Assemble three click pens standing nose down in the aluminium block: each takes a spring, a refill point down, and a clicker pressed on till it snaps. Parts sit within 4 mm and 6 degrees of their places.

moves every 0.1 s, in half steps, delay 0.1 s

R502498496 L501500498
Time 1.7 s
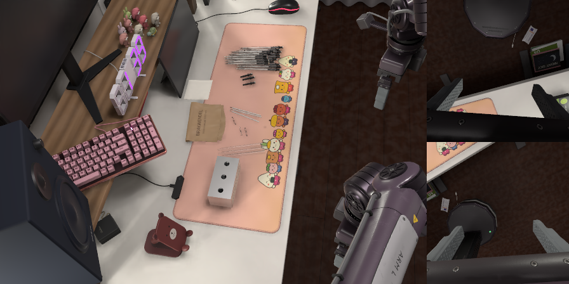C555 R567692411500600500556500583110e641618391 L536711330500600500444500417110e508621262

B502497503
B506489510
R500500500 B512478520
B518468529
B523460536
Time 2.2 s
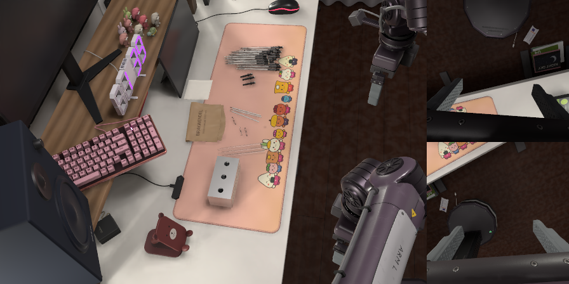C555 R560692420500600500550500587110e636618404 L534711338500600500450500413110e510621267

B527453542
L503498499 B530449547
B532447550
B532447550
B530449548
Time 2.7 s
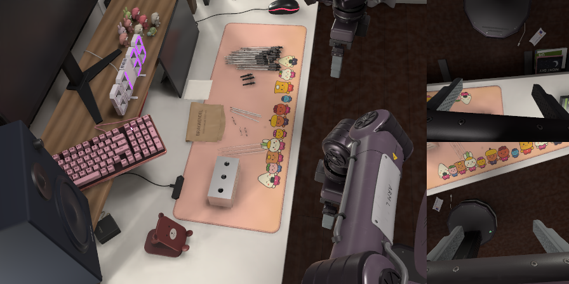C555 R540692442500600500535500594110e616618441 L528711356500600500465500406110e517621283

B527453543
B524459538
B519468530
B513477521
B507487511
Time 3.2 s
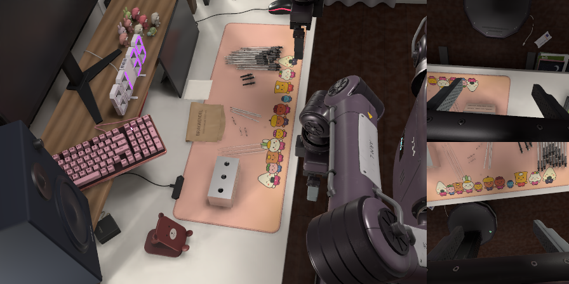C555 R521693457500600499522500598110e598618465 L521711370500600499478500402110e520621295

hold
hold
hold
L500500500
hold
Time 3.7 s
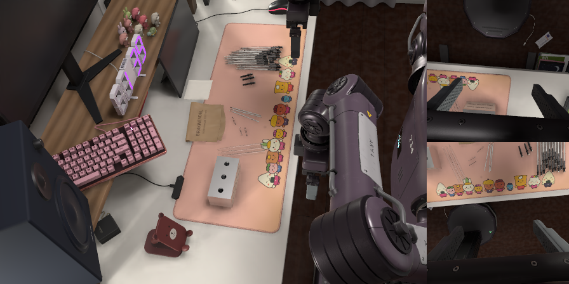C555 R521692456500600500521500598110e597618466 L521711370500600500478500402110e520621296

hold
hold
hold
L477500497508486502460
L449500499519470503460
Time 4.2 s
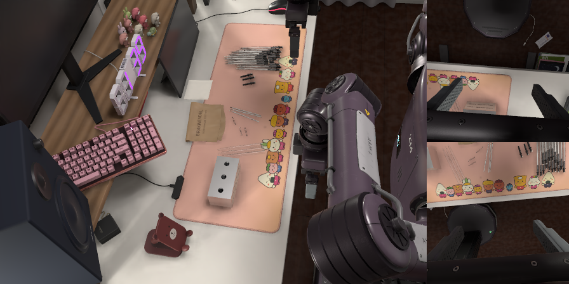C555 R521692457500600500521500598110e597618466 L519711371499600502483502402110e520621295

L423500497529456501460
L405500496536444500500
L400502498540436496460
L401504501545434492460
L407504502548434486460e498572425
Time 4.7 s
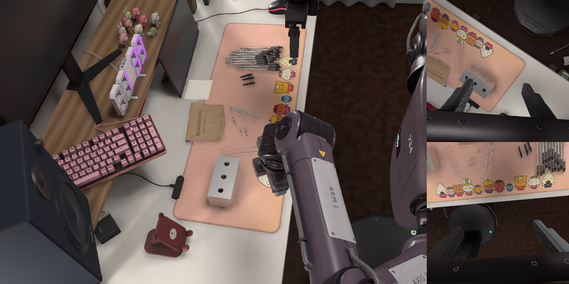C555 R521692457500600500521500598110e597618466 L491712371492592538542538417055e516637274

L414504501549436480460e504572430
L423506501551438475460e507578438
L431508503551442470466e510576445
L438510502551446466500e513572453
L446510504553450462500e514570460
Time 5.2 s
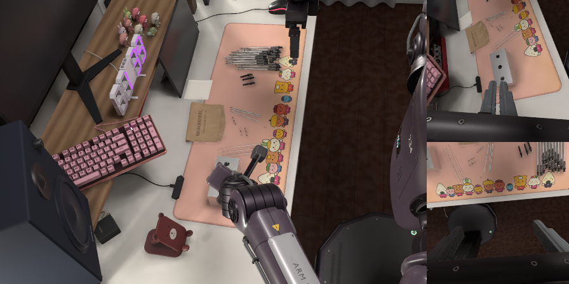C555 R521692456500600500521500598110e597618466 L470714371485569571587544476000e518657257

L455512504556454457500e516562470
L462512503555458454500e515556476
L471512503552466455500
L482514504547474461500
L488520501532484473500
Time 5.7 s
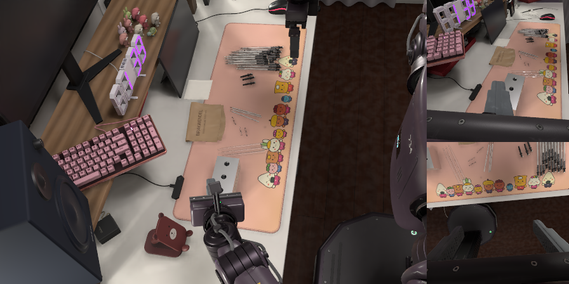C555 R521692456500600500521500598110e597618466 L462718372480540589598508519000e522672251

L496522500516492486500
L499514502507496495500
L502504501
hold
hold
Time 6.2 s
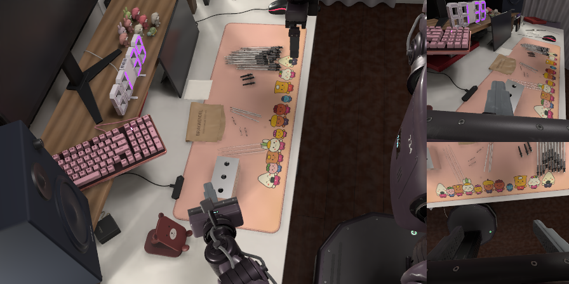C555 R521692456500600500521500598110e597618466 L461722372479534592597500523000e522675251

hold
hold
hold
L504496502
hold
L503498499
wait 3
R504498502499500502500
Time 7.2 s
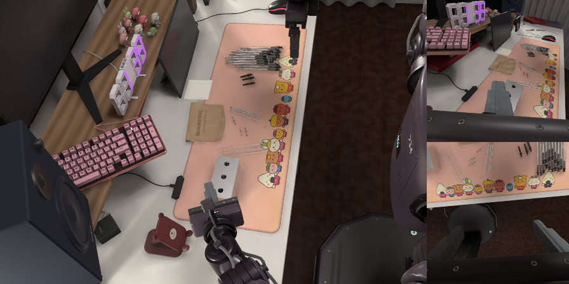C555 R521692456500600500521500598110e597618466 L461721372479534592597500523000e522675251

R504498505496500503500
R505496507494502504500
R506494510491502504500
R506494510489500508500
R507494513488500510500
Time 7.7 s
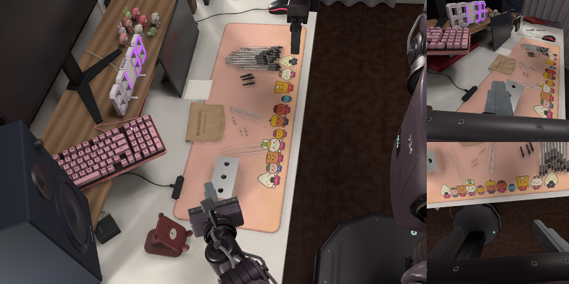C555 R521691459496600493522508597110e601622470 L461722372479534592597500523000e522675251

R509496514484500510500
R508496511480500512500
R506498510479498514500
R505500507478496516500
R504502502476494517500e527552530
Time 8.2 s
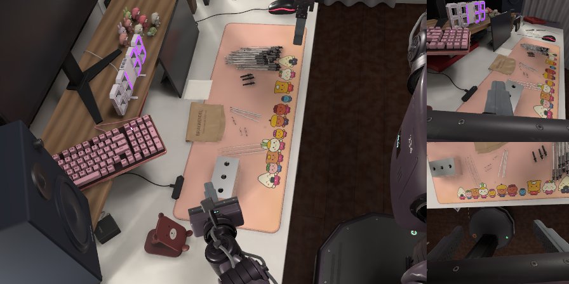C555 R523691462484595474518529594110e610634479 L461721372479534592597500523000e522675251

R502504496473492518500
R496506491472488519500
R490508484472484519500
R486508475471482521500
R481508468472478524500e485586533
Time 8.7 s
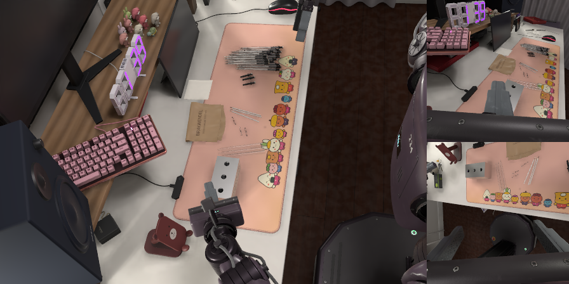C555 R520693458472580447499555583110e615654488 L461721372479534592597500523000e522675251

R475508460474474525500e470588532
R467512454475470527500e458584526
R459514448476468530500e444580521
R454518441480464530500e429580515
R448522431485462533500e413572512
